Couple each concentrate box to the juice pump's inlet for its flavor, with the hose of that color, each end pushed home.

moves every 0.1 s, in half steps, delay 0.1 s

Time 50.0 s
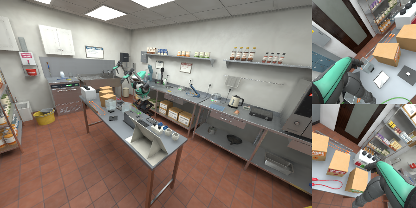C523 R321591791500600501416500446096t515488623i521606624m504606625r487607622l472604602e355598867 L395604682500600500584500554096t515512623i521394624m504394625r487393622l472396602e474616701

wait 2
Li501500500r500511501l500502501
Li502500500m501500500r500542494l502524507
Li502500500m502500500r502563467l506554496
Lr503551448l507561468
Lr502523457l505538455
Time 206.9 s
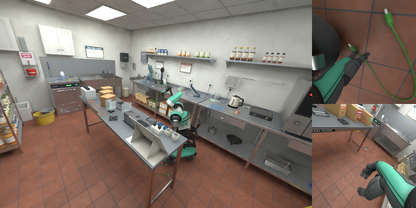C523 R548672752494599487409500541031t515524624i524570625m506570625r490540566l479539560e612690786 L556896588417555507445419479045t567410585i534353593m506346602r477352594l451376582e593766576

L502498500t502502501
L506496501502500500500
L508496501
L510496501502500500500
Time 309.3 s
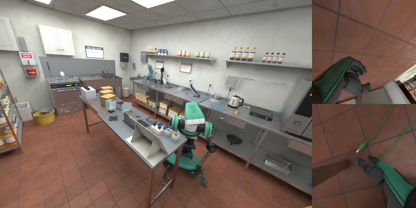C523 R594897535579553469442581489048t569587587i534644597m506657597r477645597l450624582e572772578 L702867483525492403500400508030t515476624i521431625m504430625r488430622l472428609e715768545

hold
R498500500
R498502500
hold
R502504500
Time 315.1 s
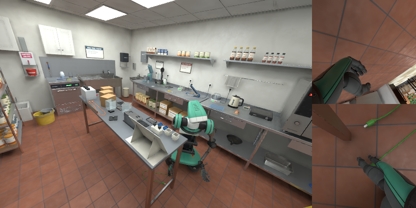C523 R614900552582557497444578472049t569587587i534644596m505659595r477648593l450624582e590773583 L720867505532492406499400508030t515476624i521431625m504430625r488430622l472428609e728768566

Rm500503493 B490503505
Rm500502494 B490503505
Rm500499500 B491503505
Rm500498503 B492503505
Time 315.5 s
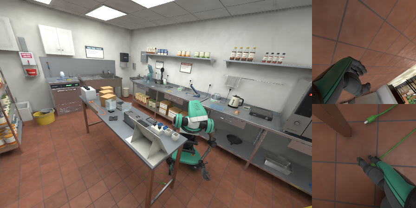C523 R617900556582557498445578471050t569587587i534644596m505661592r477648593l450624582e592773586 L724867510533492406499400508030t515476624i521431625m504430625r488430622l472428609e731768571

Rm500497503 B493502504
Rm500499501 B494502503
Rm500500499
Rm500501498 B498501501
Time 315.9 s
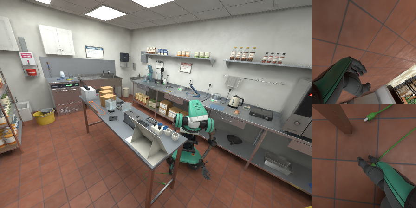C523 R619900558582557499445578470048t569587587i534644596m505656599r477648593l450624582e594773588 L726867513534492406499400508030t515476624i521431625m504430625r488430622l472428609e733768575

Rm500502496
Rm500503495 B498500501
Rm500504494 B497501502
Rm500504494 B496501502
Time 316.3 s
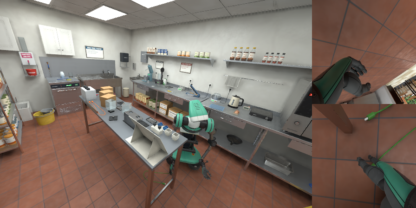C523 R619900558582558499445578470048t569587587i534644596m506656599r477648593l450624582e594773589 L727867513534492406499400508030t515476624i521431625m504430625r488430622l472428609e733768576

Rm499503494 B494502503
Rm499501496 B493502504
Rm499501498 B492503505
B491503505
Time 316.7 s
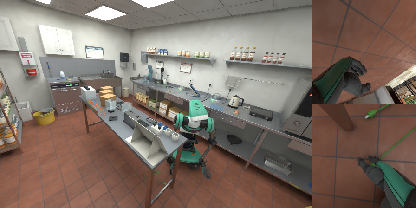C523 R621900560582558500445578470049t569587587i534644596m507658595r477648593l450624582e596773590 L729867516535492407499400508030t515476624i521431625m504430625r488430622l472428609e735768578

Rm499499502 B490503505
B490503505
Rm498497504 B490503505
Rm497497504 B490504506
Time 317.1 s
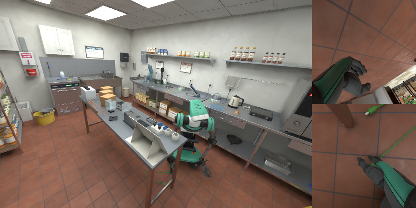C523 R624900563582558501446578469049t569587587i534644596m507659595r477648593l450624582e598773593 L733867521537492407499400508030t515476624i521431625m504430625r488430622l472428609e737768583

B490503506
Rm497497504 B491503505
Rm497497504 B492502504
B493502503
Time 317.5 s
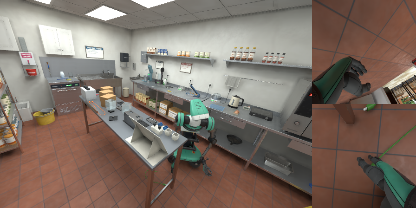C523 R627900566581558502446578468049t569587587i534644596m507658596r476648593l450624582e600773596 L736867526538492408499400508030t515476624i521431625m504430625r488430622l472428609e740768588

Rm497497505 B495502503
B496502502
hold
Rm497497504
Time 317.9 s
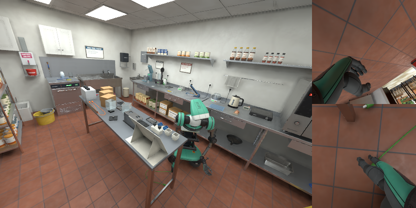C523 R628900568581558503446577467049t569587587i534644596m506657597r477648593l450624582e602773598 L738867529539492408499400508030t515476624i521431625m504430625r488430622l472428609e741768591

B499500501
B497501502
Rm497498502 B495501503
Rm497498502 B494502503
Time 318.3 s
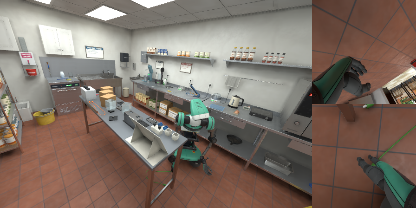C523 R629901569581559503445577467048t569587587i534644596m506657598r477648593l450624582e602773598 L738867530539492408498400508030t515476624i521431625m504430625r488430622l472428609e742768592

B493502504
B492503504
B490503505
Rm496496505 B490504505
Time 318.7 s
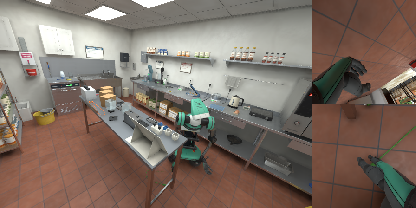C523 R631900571581559504446577466049t569587587i534644596m506658596r477648593l450624582e604773600 L741867533540492409498400508030t515476624i521431625m504430625r488430622l472428609e743768595

B490503506
B490503506
B490503506
B490503505
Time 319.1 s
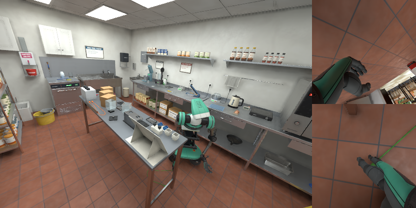C523 R633900575581559505447577465049t569587587i534644596m506658596r477648593l450624582e606773603 L744867539542492409498400508030t515476624i521431625m504430625r488430622l472428609e746768601

Rm496496505 B491503504
B492503504
B494502504
Rm496496505 B495501503
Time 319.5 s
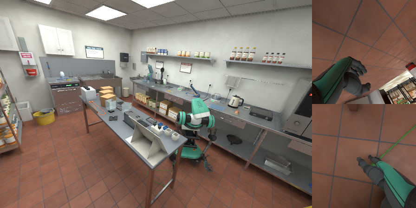C523 R636900578581558506447577465049t569587587i534644596m506657597r477648593l450624582e608773606 L747867543543492410498400508030t515476624i521431625m504430625r488430622l472428609e748768605

B497501502
hold
Rm495496505 B498501501
B496501501
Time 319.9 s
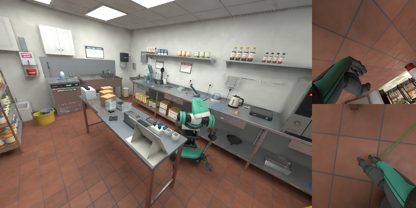C523 R637900579581559507447577464048t569587587i534644596m506657597r477648593l450624582e609773607 L748867545543492410498400508030t515476624i521431625m504430625r488430622l472428609e749768607

B494502503
B493502504
B492503504
B494502503
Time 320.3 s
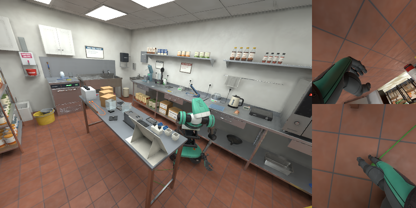C523 R638901581580559507447577464049t569587587i534644596m506657597r477648593l450624582e610773609 L750867548544492411498400507030t515476624i521431625m504430625r488430622l472428609e750768610

hold
hold
hold
R502500502500500498500m497498502
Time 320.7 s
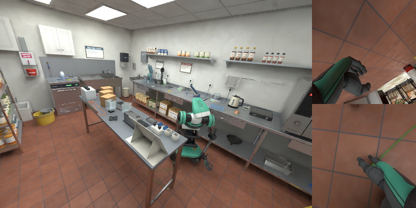C523 R639901582580560507446576464047t569587587i534644596m504655600r477648593l450624582e611773610 L751867549544492411498400508030t515476624i521431625m504430625r488430622l472428609e750768612

Rm497500501
Rm498502499
R502492502m498503496
R502488502m498505494
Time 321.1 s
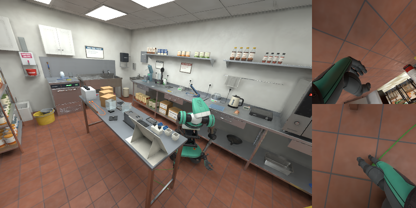C523 R639902582577564505442573463046t569587587i534644596m505652604r477648593l450624582e612773610 L751867549544492411498400508030t515476624i521431625m504430625r488430622l472428609e750768612

Rm498505493
Rm498506492
R500490500m498506492
Rm498506492
